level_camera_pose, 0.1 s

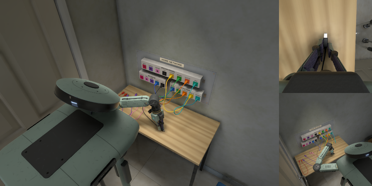R 89 1099 882, 17 97 -17, -70 0 -72, 12. Base. Camera 1123, -4 65 76, 100 6 0
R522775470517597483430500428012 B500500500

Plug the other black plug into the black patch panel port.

R522774470517597483430500428000
